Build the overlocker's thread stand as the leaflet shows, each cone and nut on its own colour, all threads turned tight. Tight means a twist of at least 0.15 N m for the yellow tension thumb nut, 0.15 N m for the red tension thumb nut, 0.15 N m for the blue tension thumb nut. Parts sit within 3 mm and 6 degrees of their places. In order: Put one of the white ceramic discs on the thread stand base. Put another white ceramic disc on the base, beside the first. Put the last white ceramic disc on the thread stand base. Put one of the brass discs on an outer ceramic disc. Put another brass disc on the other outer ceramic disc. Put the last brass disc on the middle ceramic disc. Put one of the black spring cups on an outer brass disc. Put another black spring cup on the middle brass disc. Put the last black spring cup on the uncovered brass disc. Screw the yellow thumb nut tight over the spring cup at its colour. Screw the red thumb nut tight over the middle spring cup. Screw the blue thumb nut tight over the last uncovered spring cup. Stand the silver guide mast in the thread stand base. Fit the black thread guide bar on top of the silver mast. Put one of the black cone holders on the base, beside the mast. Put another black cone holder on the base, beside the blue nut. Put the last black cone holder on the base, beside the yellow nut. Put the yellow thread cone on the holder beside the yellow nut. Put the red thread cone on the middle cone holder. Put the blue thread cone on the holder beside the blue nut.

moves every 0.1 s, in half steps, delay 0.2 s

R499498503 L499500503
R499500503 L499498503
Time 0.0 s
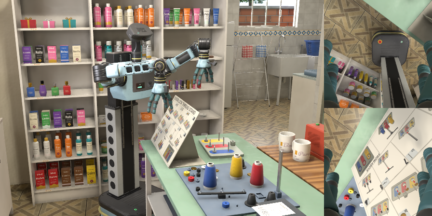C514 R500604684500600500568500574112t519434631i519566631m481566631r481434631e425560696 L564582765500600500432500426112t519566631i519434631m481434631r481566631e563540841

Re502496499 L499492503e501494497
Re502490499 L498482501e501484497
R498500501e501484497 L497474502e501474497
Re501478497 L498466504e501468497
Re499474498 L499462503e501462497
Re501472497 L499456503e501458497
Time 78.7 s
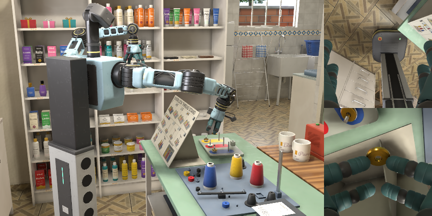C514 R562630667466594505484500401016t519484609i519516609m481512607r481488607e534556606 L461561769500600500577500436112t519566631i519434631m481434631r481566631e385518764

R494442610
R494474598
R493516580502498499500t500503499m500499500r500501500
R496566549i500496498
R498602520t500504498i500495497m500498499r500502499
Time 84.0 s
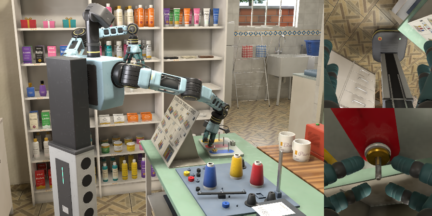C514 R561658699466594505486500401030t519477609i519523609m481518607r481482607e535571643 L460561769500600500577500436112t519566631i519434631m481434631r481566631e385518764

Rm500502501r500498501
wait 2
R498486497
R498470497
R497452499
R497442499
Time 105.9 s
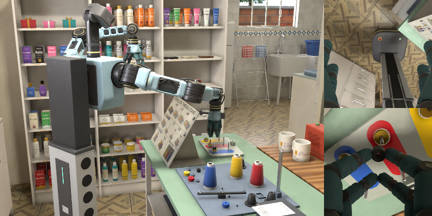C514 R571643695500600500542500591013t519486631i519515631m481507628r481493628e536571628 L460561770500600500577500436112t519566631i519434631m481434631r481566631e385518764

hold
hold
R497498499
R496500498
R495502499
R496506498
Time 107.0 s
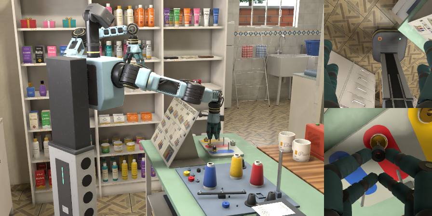C514 R571646695500600500541500591013t519486631i519515631m481507628r481493628e536573629 L460561769500600500577500436112t519566631i519434631m481434631r481566631e385518764

R497512499
R497512499
R497510499
R497510499
R497510499
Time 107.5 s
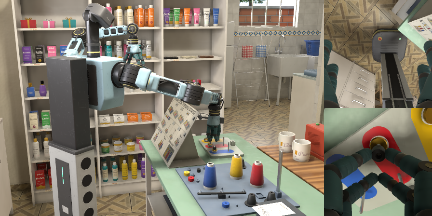C514 R571649695500600500541500591013t519486631i519515631m481507628r481493628e536574630 L460561769500600500577500436112t519566631i519434631m481434631r481566631e385518764

R497512499
R497512499
R497510499
R497506499
hold
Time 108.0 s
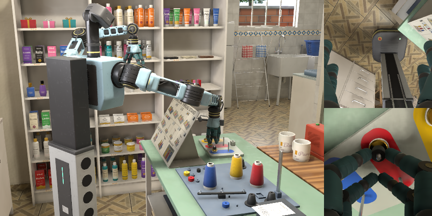C514 R571652695500600500541500591013t519486631i519515631m481507628r481493628e535575631 L460561769500600500577500436112t519566631i519434631m481434631r481566631e385518764

hold
Rt500505499i500492498
Rt500502500i500497500m500499500r500501500
Rt500499500i500501500m500501500r500499500
Rt500497499i500503499m500503500r500497500
Rt500495499i500505499m500506500r500494500
Rt500494500i500506500m500510502r500491502
Ri500503500m500510502r500491502
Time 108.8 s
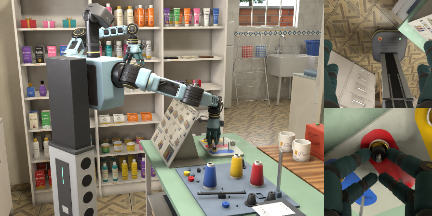C514 R571653695500600500541500591018t519484631i519518631m481509628r481491628e535576631 L460561769500600500577500436112t519566631i519434631m481434631r481566631e385518764

Rr500492502
Rm500505501
hold
hold
R498478497500498500500t500499500m500502500r500498500
R499458491500494500500
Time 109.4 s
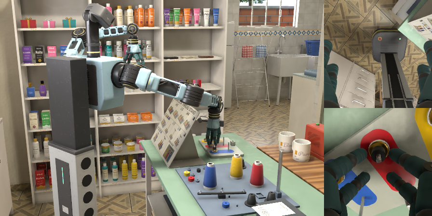C514 R571653695500600500541500591026t519479631i519521631m481520631r481480631e535576631 L460561769500600500577500436112t519566631i519434631m481434631r481566631e385518764

R505440465499478498500
R510436437498458497500
R517450409497438495500
R520470394499428494500e495458415
R519488390500422496500e486466416
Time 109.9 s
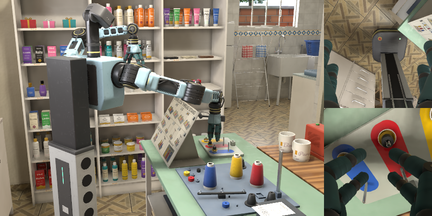C514 R572644690501600500530500596027t519478631i519521631m481522631r481479631e536571624 L460561770500600500577500436112t519566631i519434631m481434631r481566631e385518764

R516498392500420496500e482468420
R507504397500420496500
R499506402501422495500
R484504405501422495500
R475504408501420495500
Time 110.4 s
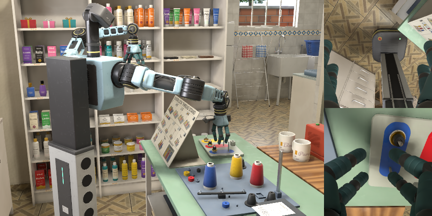C514 R576641666506600502470499595027t519478631i519521631m481522631r481478631e532563604 L461561769500600500577500436112t519566631i519434631m481434631r481566631e385518764

R461504412502420496500
R450504418505420497500
R438504425505422497500
R428504431505422497500
R417506432506422499500
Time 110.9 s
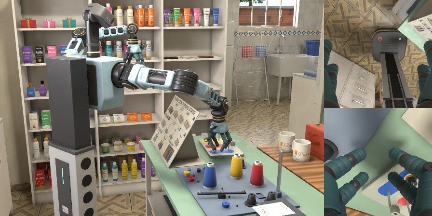C514 R570643646507599509419500559027t519478631i519521631m481522631r481478631e523553587 L460561769500600500577500436112t519566631i519434631m481434631r481566631e385518764

R411508434504422500500
R409516435505426501500
R414526439505434501500e459474473
R435534455504452502500
R462536474501472502500
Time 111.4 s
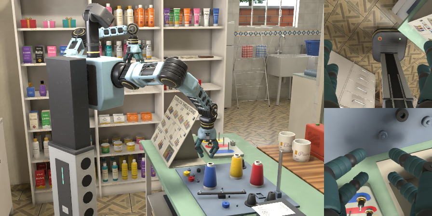C514 R552645631501599516400501502027t519478631i519521631m481522631r481478631e511542577 L460561769500600500577500436112t519566631i519434631m481434631r481566631e385518764

R482526489500486500500
hold
hold
hold
R496510498
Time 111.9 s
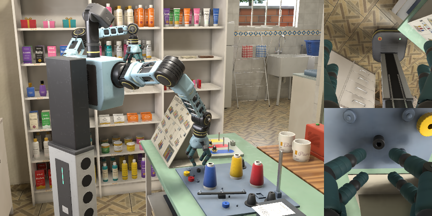C514 R543651625497598517402500479027t519478631i519521631m481522631r481478631e509541576 L461561769500600500577500436112t519566631i519434631m481434631r481566631e385518765

R496522498
R497526499
R498524501
R497520499
R496516500
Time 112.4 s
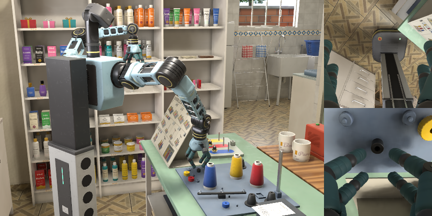C514 R543654624496598517402500478027t519478631i519521631m481522631r481478631e511543577 L460561769500600500577500436112t519566631i519434631m481434631r481566631e385518764

R497508499
hold
hold
Rt500506500i500495500m500495500r500505500
Rt500501500i500499500m500499500r500502500
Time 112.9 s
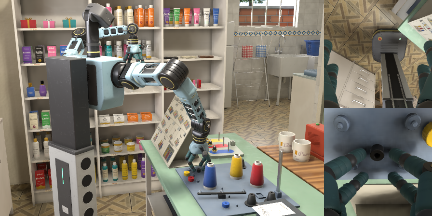C514 R542658624496598517402500478027t519478631i519521631m481522631r481478631e513544578 L460561769500600500577500436112t519566631i519434631m481434631r481566631e385518765

Rt500505498i500493498m500493498r500507498
Rt500505500i500496500m500496500r500504500
Rt500504501i500497501m500497501
Rt500502501i500498501m500498501r500502501
Rt500497500i500503501m500497501r500503501
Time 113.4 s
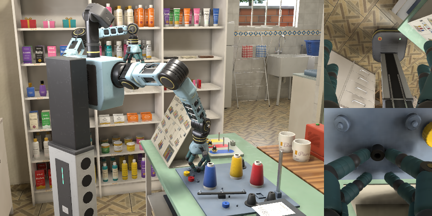C514 R543658624497598517402500478017t519483630i519516630m481517630r481484630e513544578 L461561769500600500577500436112t519566631i519434631m481434631r481566631e385518765

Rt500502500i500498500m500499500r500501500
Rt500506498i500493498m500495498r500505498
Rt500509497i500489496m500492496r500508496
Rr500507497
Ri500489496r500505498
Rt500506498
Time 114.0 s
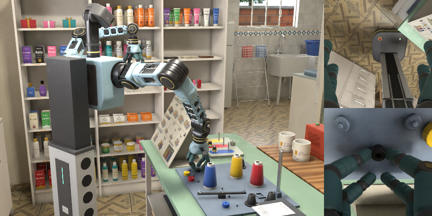C514 R543658624497598517402500478013t519486630i519516631m481510629r481491629e513544578 L461561769500600500577500436112t519566631i519434631m481434631r481566631e385518765

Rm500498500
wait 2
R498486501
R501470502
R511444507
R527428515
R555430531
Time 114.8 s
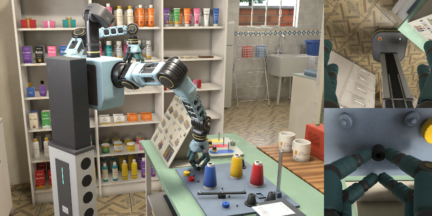C514 R543655625497599517402500478013t519486630i519515631m481507628r481493628e512543577 L461561769500600500577500436112t519566631i519434631m481434631r481566631e385518765

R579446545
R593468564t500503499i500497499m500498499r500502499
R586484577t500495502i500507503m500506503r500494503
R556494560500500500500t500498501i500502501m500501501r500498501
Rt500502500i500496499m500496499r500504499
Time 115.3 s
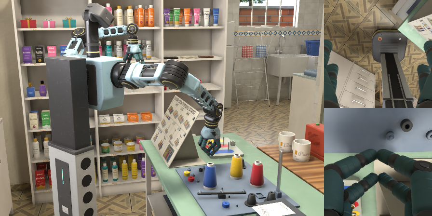C514 R558643634496598517402500478000t519492629i519506628m481507628r481493628e514545579 L460561769500600500577500436112t519566631i519434631m481434631r481566631e385518765

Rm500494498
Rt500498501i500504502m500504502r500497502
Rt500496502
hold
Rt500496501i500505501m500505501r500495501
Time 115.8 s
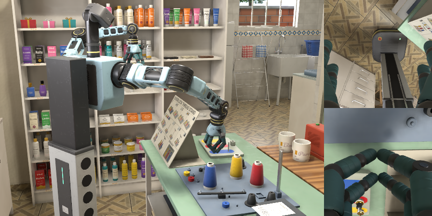C514 R563642640496598517402500478000t519491630i519506629m481507629r481493629e519549583 L460561769500600500577500436112t519566631i519434631m481434631r481566631e385518765

R497488499t500485500i500516500m500515500r500484500
R494470494t500474500i500527500m500526500r500473500
R489454476494500497500t500473500i500528500m500528500r500472500
R482448453486500496500
R476448435479500496500
